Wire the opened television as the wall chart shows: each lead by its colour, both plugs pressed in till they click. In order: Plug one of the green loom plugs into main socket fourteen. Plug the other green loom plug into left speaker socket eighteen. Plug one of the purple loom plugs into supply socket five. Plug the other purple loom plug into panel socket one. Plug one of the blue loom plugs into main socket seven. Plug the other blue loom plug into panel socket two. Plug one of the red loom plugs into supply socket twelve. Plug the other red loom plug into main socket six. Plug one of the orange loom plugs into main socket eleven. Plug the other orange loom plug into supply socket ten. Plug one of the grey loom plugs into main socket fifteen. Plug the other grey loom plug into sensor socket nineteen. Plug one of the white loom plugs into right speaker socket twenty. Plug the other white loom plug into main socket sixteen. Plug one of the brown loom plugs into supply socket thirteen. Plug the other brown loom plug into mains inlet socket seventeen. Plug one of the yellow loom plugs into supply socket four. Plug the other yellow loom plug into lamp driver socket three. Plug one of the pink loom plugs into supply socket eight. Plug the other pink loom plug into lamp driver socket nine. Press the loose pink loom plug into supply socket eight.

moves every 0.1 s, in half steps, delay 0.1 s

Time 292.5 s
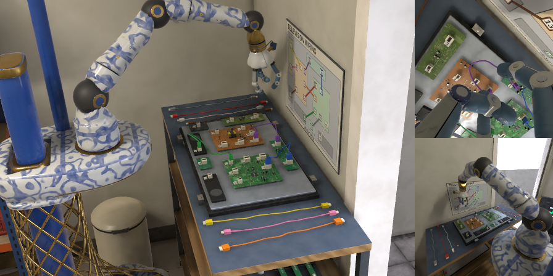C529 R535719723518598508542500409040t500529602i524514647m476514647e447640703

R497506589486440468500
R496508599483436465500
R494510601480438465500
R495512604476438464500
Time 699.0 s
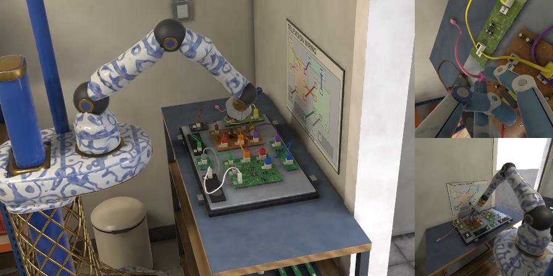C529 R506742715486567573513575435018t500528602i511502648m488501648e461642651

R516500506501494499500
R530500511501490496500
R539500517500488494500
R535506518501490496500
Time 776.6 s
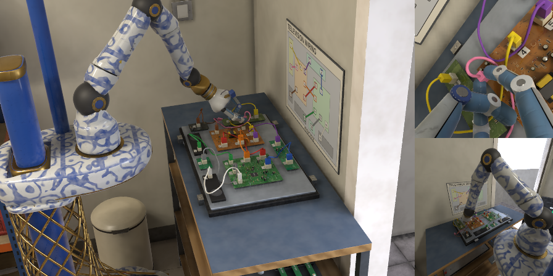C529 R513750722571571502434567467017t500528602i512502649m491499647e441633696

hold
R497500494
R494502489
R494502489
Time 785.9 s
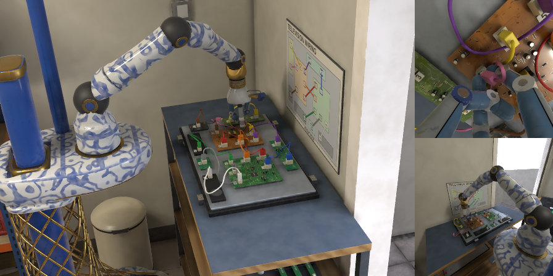C529 R512754720505600496414502450016t500528606i513505650m498494641e463647671

hold
Rt500500495
hold
hold
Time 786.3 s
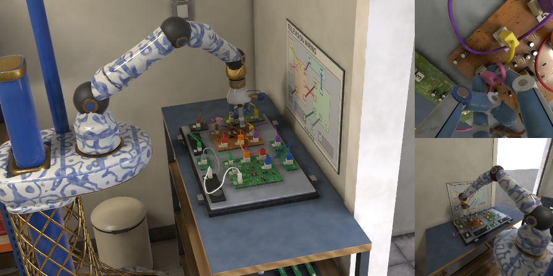C529 R512754720505600496414502450016t500527600i513505650m498494641e463647671

R499500501
R499496501
R500488500
R499478499
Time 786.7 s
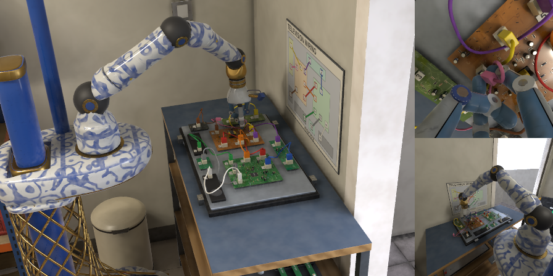C529 R512752720505600496414502450016t500528599i512505650m497494642e463646671

R496470499
R493464496
R489462498
R484462499
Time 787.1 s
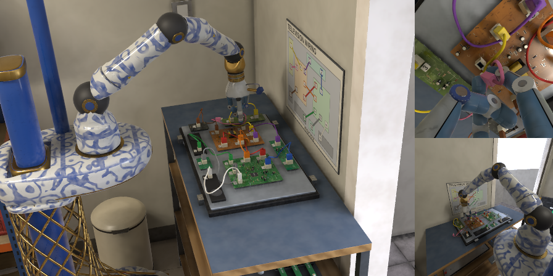C529 R510745720505600496414502450015t500527599i512505650m497494642e460641670

R487470499
R493480499
R496492499
hold
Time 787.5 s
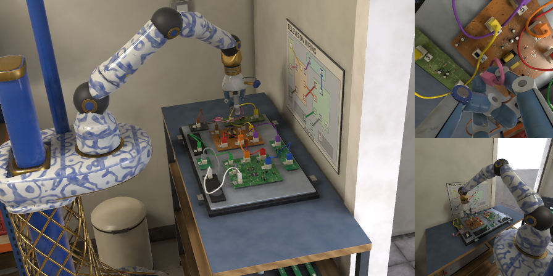C529 R508740719505600496414502450015t500527599i512505650m497494642e458638669

hold
hold
R497496506501506501500
R492494512504514501500
R484490521508526500500
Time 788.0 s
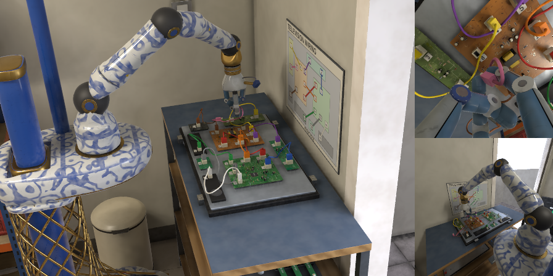C529 R508740720504600496412502453015t500528599i512505650m497494642e457638669

R477486531513538498500
R473484538516546501500
R472482542519552503500
R476486543519552503500
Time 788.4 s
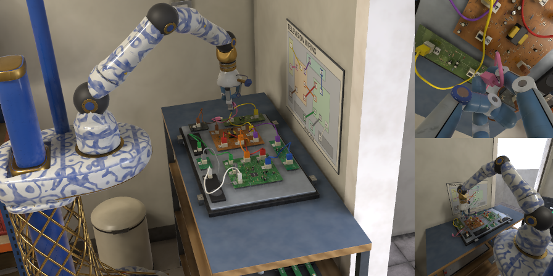C529 R503737726504600504403505477015t500527599i512505650m496494642e454635670

R479492546520552505500
R486500547523554507500
R491504546522552509500
R494508548522552512500
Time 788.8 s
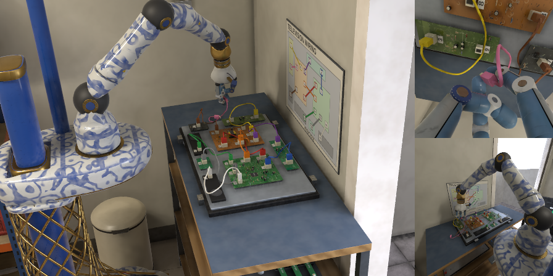C529 R499735737504598517402501518015t500528599i512505650m496494642e452632672

R496508548523552513500
R495508547523550513500
R494510548523550516500
R496510548523550519500
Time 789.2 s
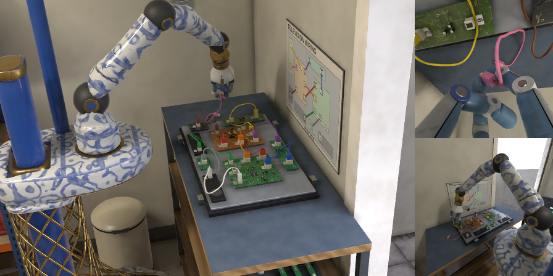C529 R497737748504595531417485554015t500527599i512505650m496494642e452634674

R498508547522550520500
R495508547524548522500
R496512548522544523500
R502516548522542523500
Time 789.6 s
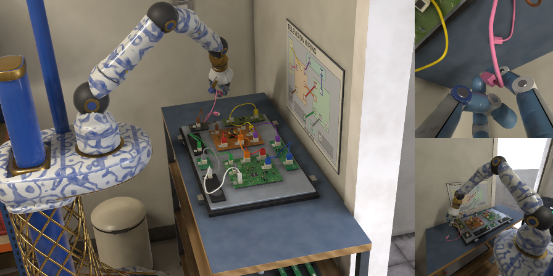C529 R496739759504589545447463576015t500527599i512505650m496494642e455637677

R506522546521536522500
R512528546516530518500
R518534546513524515500
R522540544515520514500
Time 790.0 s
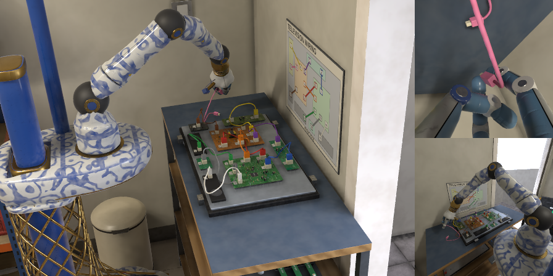C529 R498744770504583556478446581015t500528599i512505650m496494642e460644680

R525542544513518512500
R526542543513516512500
R523542543512514511500
R519540536509512508500
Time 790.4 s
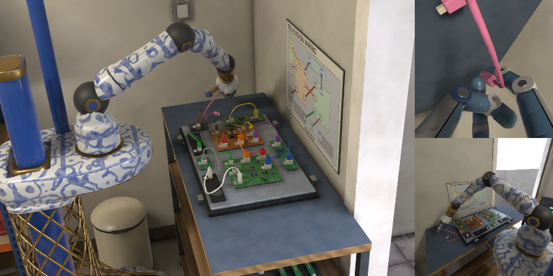C529 R503753780503577563496437577015t500527599i512505650m496494642e466657684

R513538528507510507500
R507532520506504503500
R503528511503502500500
R500518506
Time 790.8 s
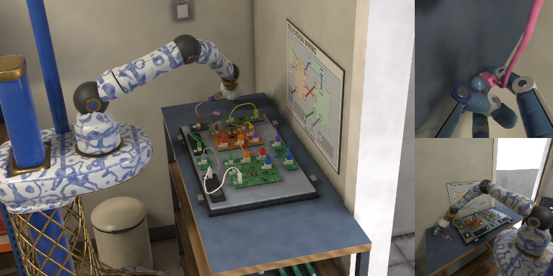C529 R506761787504574567506433574015t500528599i512505649m496494642e470669688

R500510503
hold
hold
hold
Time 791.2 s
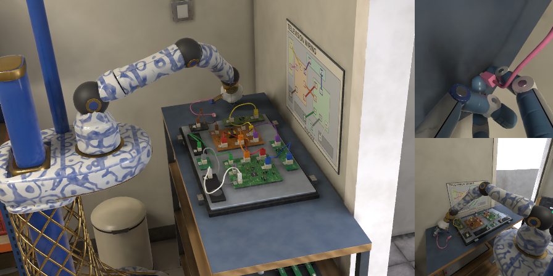C529 R506763788504574567506433574015t500527599i512505650m496494642e470670688

hold
Ri492495495m502503500
Ri508505499m491505501
Rt500500501m492505500
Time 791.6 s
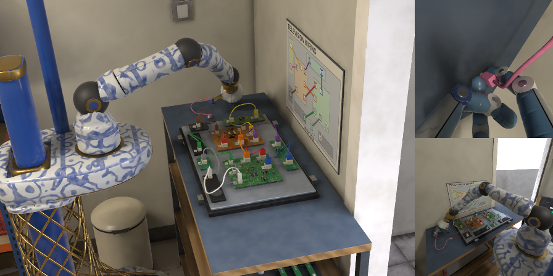C529 R506763788504574567506433574015t500527599i511505649m496495642e470670688

Ri508504499m492505500
Rt500500502i510506500m491507501
Rt500501502i506504500m489510504
Rt500501502i503503499m489512504
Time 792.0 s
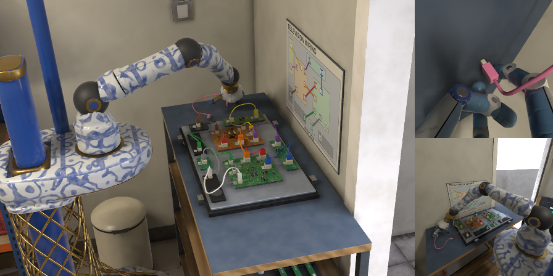C529 R506764788504574567506433574025t500528600i520510648m488500642e470670688

Rm492510503
Rt500500501
hold
hold
